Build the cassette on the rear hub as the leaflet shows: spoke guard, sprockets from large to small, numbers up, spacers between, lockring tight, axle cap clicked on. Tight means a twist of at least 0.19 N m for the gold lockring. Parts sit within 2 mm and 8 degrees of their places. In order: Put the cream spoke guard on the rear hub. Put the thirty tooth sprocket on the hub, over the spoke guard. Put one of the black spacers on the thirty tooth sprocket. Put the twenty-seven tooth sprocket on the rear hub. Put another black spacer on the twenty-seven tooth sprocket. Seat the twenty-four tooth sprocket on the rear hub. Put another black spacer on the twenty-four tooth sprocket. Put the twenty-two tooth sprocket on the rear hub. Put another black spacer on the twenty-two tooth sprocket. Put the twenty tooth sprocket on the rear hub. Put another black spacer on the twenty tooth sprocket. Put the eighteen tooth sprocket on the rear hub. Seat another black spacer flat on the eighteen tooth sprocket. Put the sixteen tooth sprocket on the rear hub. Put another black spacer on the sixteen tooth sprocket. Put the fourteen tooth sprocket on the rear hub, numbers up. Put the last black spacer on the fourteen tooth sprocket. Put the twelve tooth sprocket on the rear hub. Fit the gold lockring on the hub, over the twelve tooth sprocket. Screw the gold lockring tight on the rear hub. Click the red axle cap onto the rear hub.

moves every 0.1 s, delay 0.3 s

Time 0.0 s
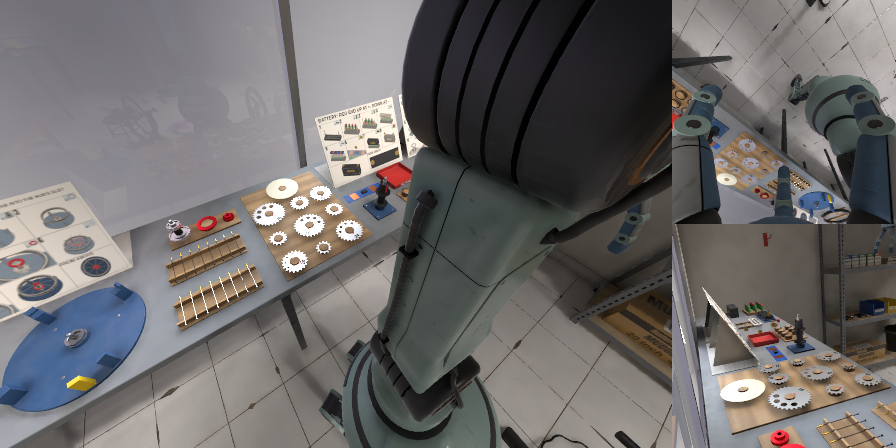C548 R600572322500600500437500422142t500418647i571541647m429541647e524508280

hold
B503498497
B509492488
B517484477
B525476467
B531470460
B534467455
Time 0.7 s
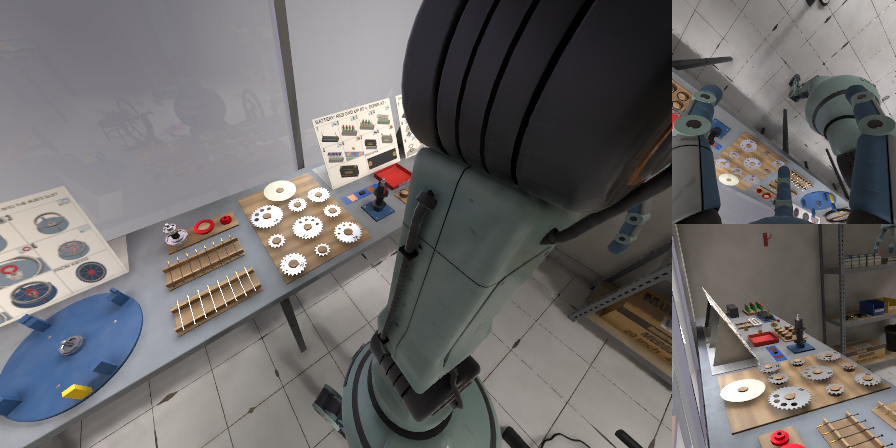C548 R600572322500600501437500422142t500418647i571541647m429541647e524508280

B534467454
B531469458
B528473463
B521480472
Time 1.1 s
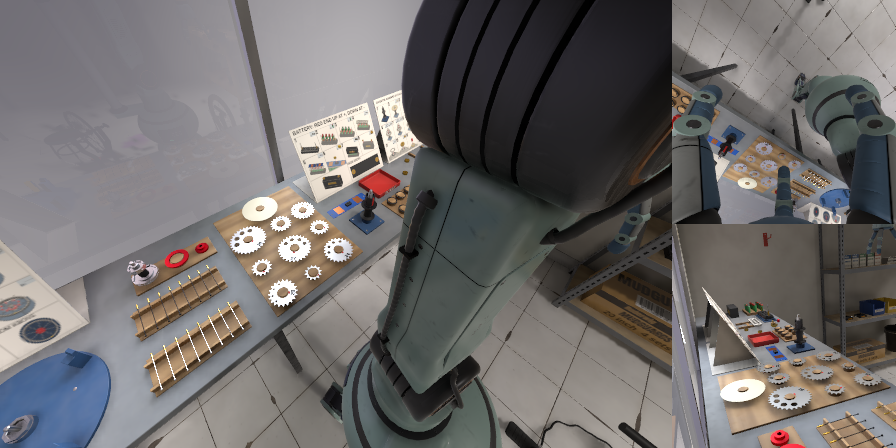C548 R600572322500600500437500422142t500418647i571541647m429541647e525508277

B513488482
hold
hold
hold
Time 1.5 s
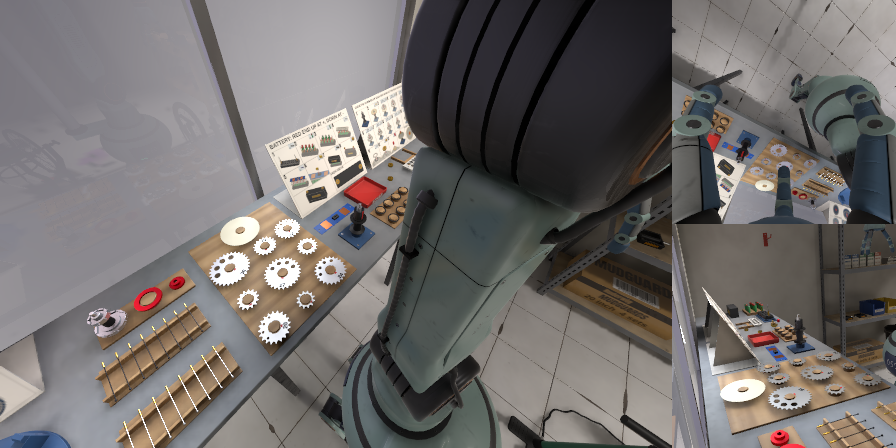C548 R600572322500600500437500422142t500418647i571541647m429541647e525508278

hold
hold
hold
hold
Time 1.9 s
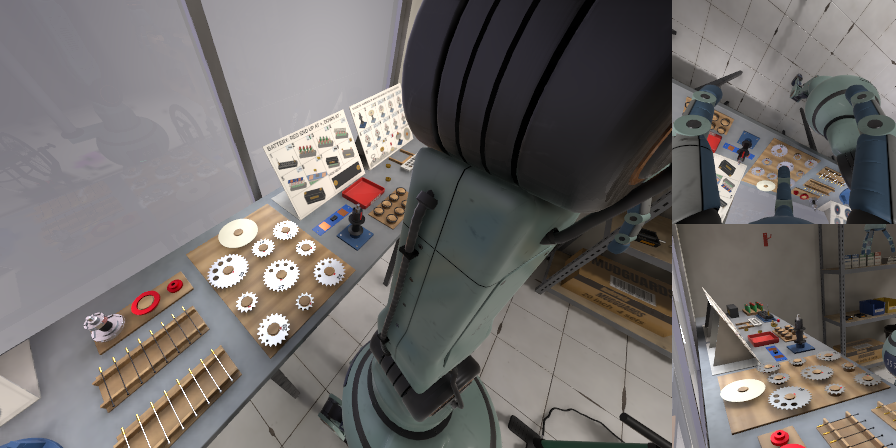C548 R600572322500600500437500422142t500418647i571541647m429541647e524508281

R499501501
R493504507500497500500
R485508515500492500500
R474514526500481500500
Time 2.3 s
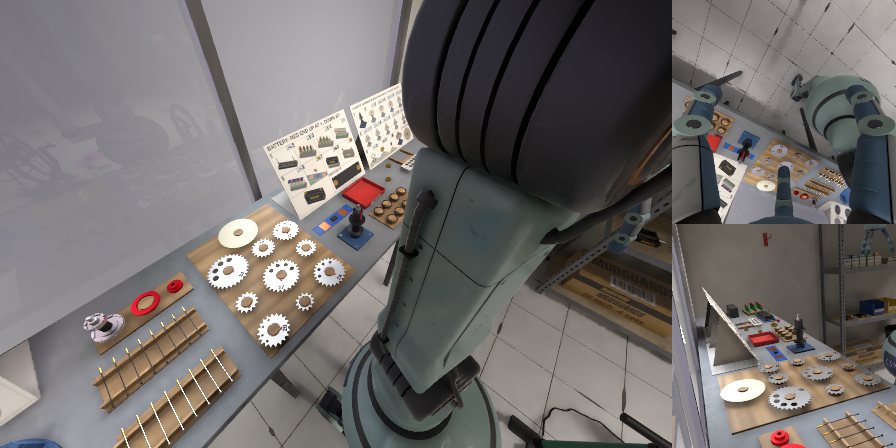C548 R600572322500600500437500422142t500418647i571541647m429541647e524508280

R465519534500469500500
R460521537500463500500
R458521536501461501500
R458521533501459501500
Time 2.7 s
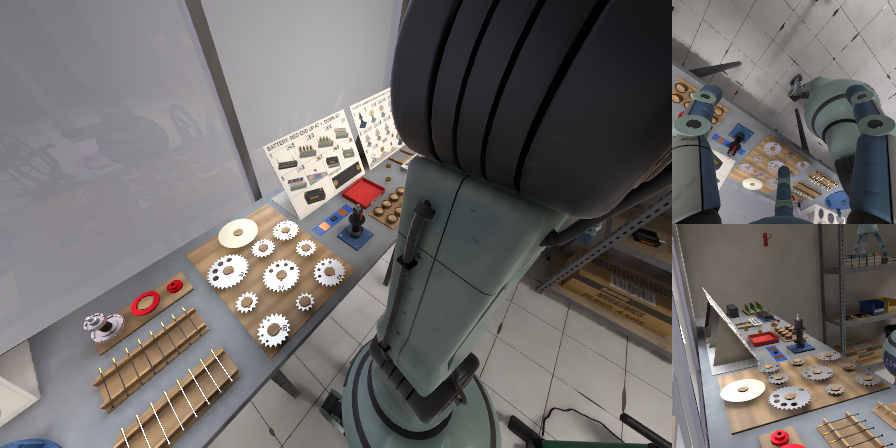C548 R590578333500600499461500408142t500418647i571541647m429541647e522508279

R458521530501459501500
R458520527501460501500
R458519524501459501500
R457518520501459501500
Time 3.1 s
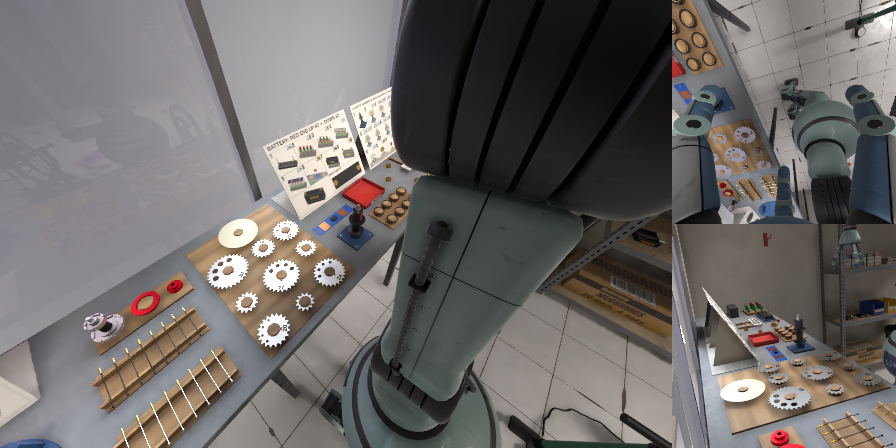C548 R574586346500600499512499401142t500418647i571541647m429541647e522508278

R457517518501459501500
R457515516500459501500
R456514514500459501500
R456512513501460501500
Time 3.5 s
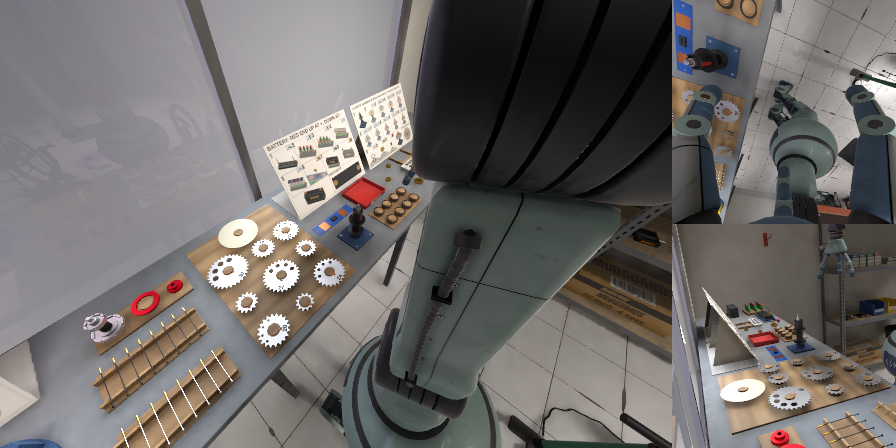C548 R553595356501600500572499431142t500418647i571541647m429541647e522508279

R456510512501460502500
R457509511500460501500
R457509511500460501500
R456509511500459501500
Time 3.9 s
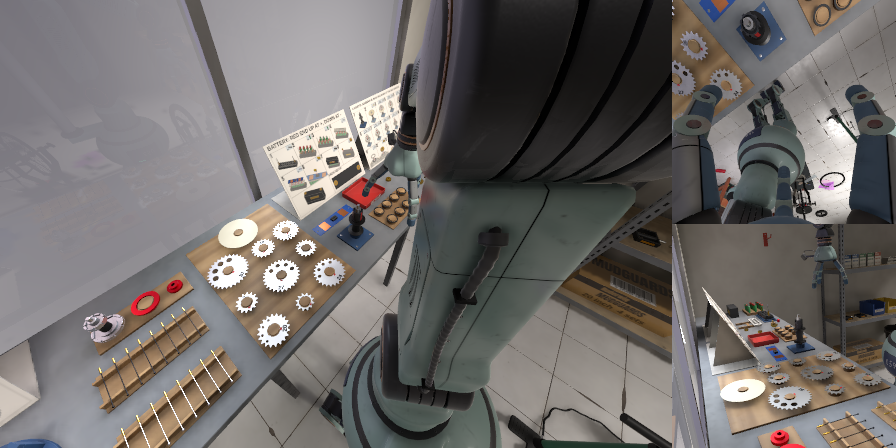C548 R536600361501600500598499478142t500418647i571541647m429541647e523508280

R456508510500459501500
R456507509500459501500
R456506510500459502500
R456507510500460501500
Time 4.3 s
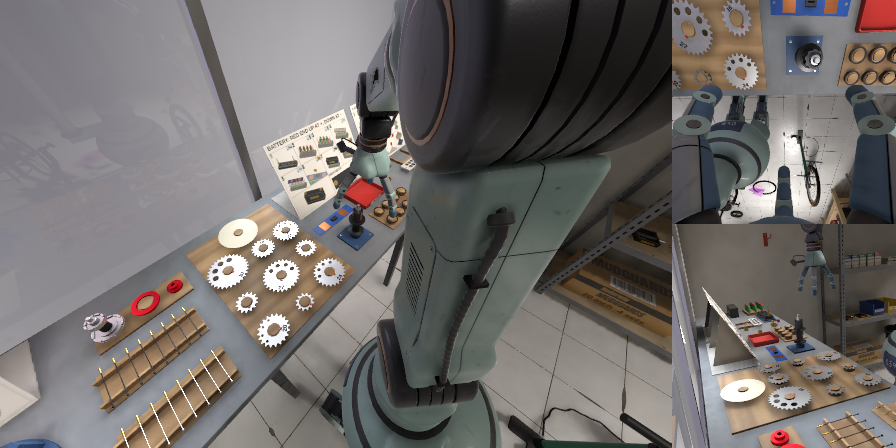C548 R517604366501600499593499537142t500418647i571541647m429541647e522508285

R455507510500460501500
R455507510500459501500
R455507509500459501500
R454507509500460501500
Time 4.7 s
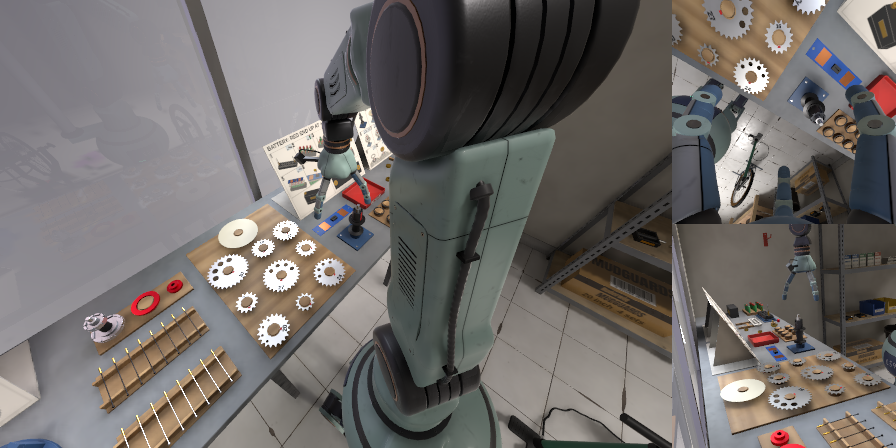C548 R498607370501600500554500584142t500418647i571541647m429541647e519510292

R454507510500460501500
R453507510500460501500
R452508510500460501500
R452511510500461501500
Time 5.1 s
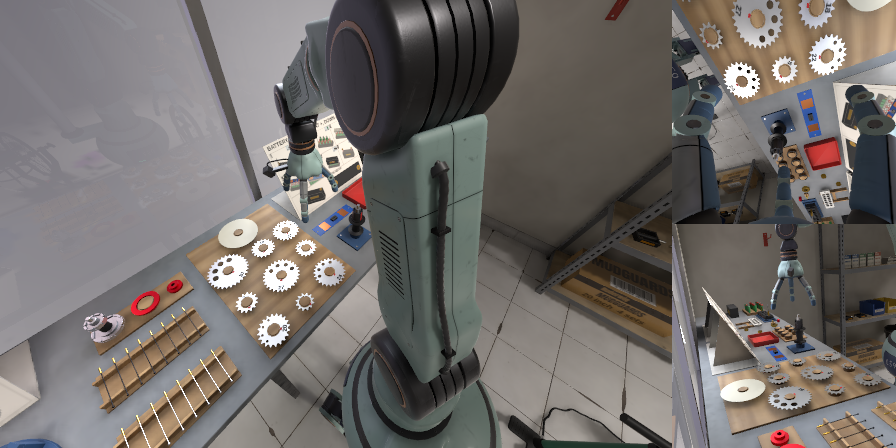C548 R478610374501600500496500600142t500418647i571541647m429541647e513513300

R452514510500460501500
R450517510500459501500
R450520510500460501500
R450525511500461501500
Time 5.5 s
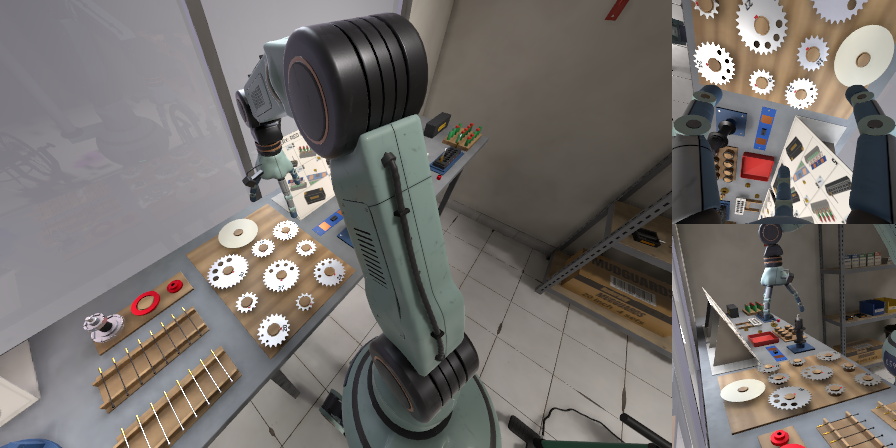C548 R457614378501600500440501580142t500418647i571541647m429541647e504520309

R449531511500461501500
R450537511500464501500
R451540510500469501500
R454542510501481501500
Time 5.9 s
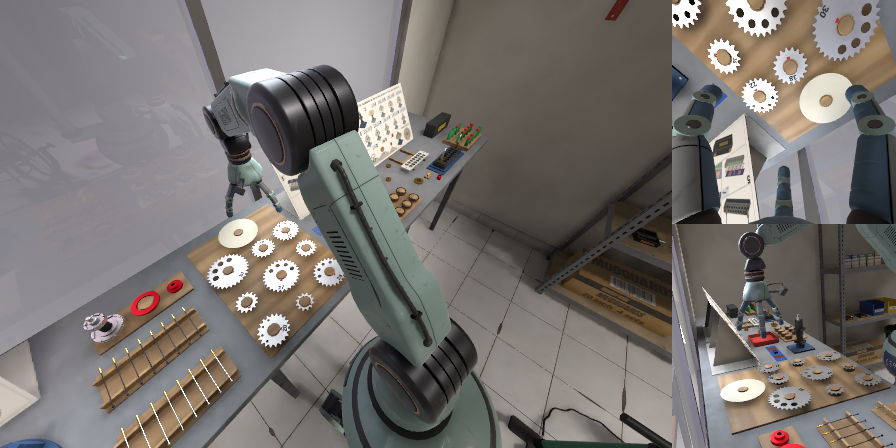C548 R435623382501600499405501530142t500418647i571541647m429541647e490531319

R461540508
R475533506
R488525504
R496513502
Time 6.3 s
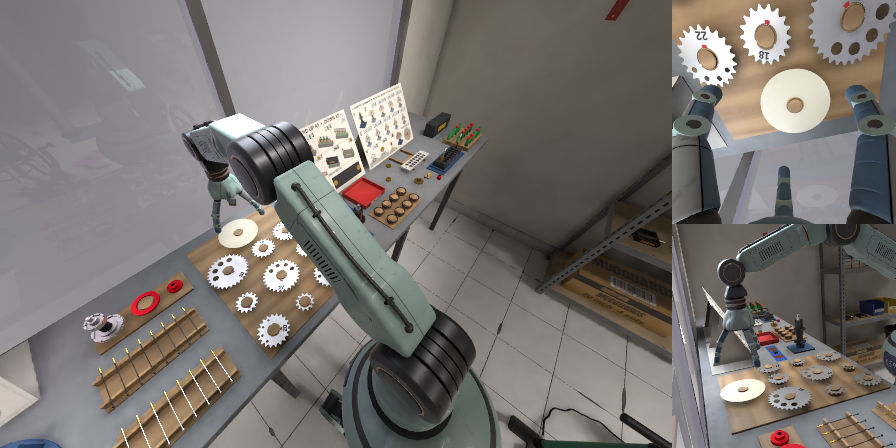C548 R414641386501600499400501493142t500418647i571541647m429541647e475552328

hold
hold
hold
R501505497
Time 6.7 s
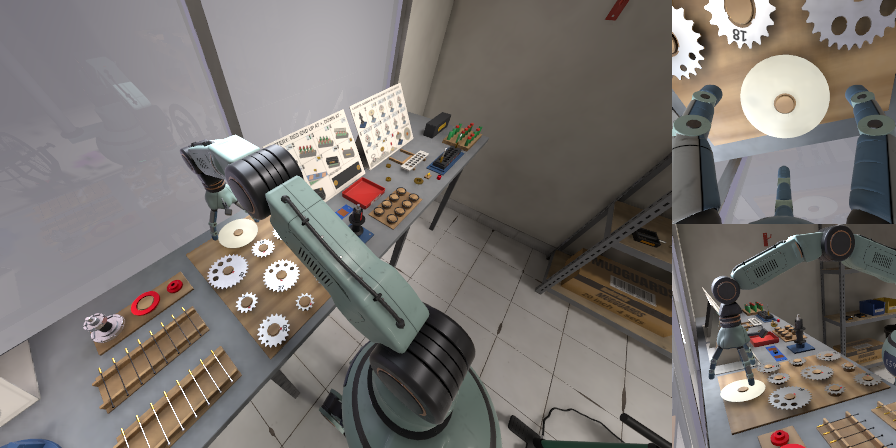C548 R409650388500600500400500494142t500418647i571541647m429541647e470563330

R502511495
R501516496
R500518499
R500520500
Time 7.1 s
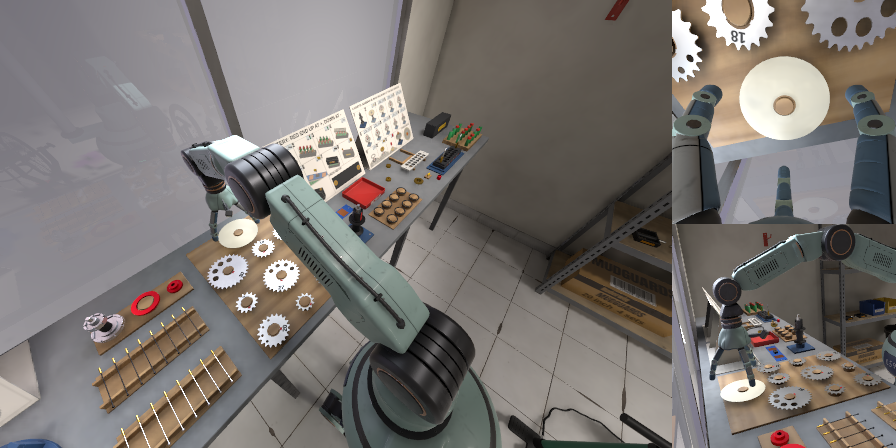C548 R409652386500600500400500494142t500418647i571541647m429541647e470562330

R500520500499499501500
R500516500
R501512500
R500508500
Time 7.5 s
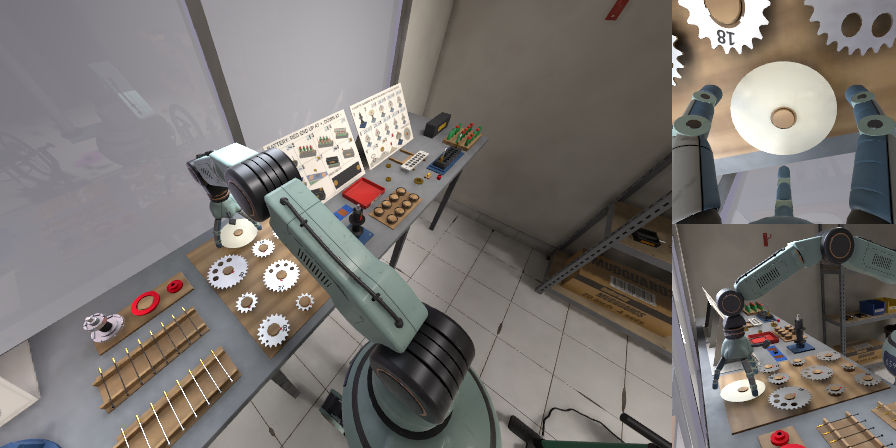C548 R409659386500600500400500494142t500418647i571541647m429541647e469564331

hold
R500500500
hold
Rt500505500i496498500m504498500
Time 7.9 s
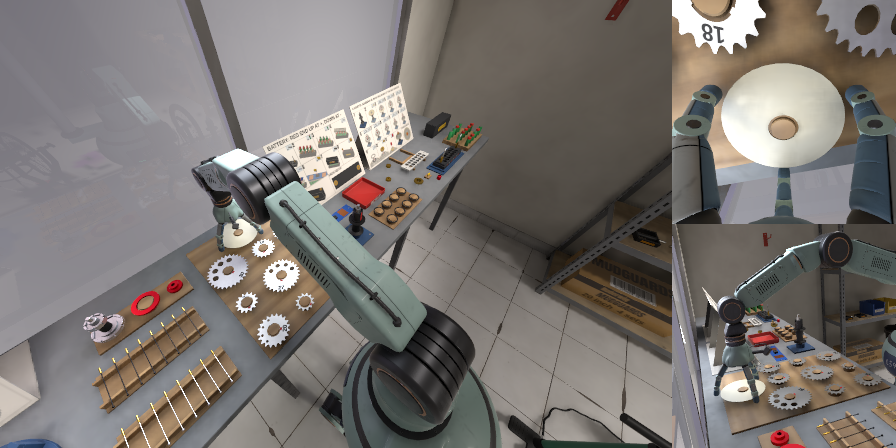C548 R409664386499600499400499493142t500418647i571541647m429541647e469567332

hold
Ri496498500m504498500
Rt500503500i497498500m503498500
Rt500503500i496498500m504498500
Rt500503500
Ri497498500m499500500
Rt500502501i497498501m503498501
Rt500503501i494497502m507496502
Ri495497502
Rt500505501i494496501
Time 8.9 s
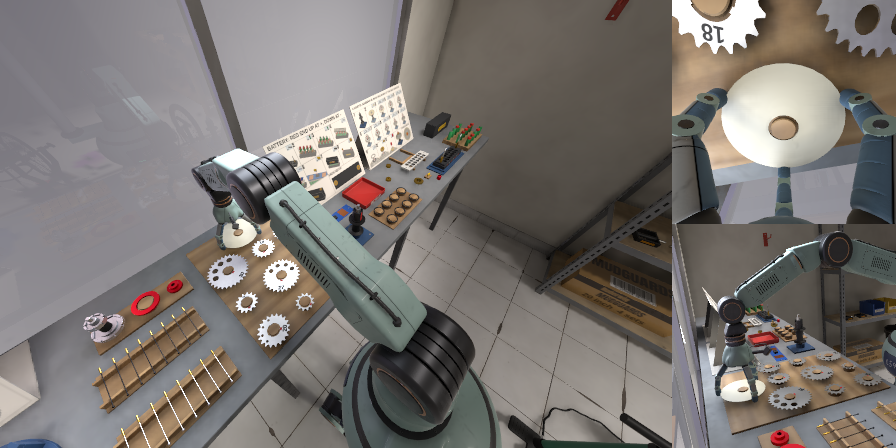C548 R409664386499600499400499493133t500425647i564537647m435538647e469567332

hold
Ri494497501
Rm506496501
R500499500
R500498500
R500497500
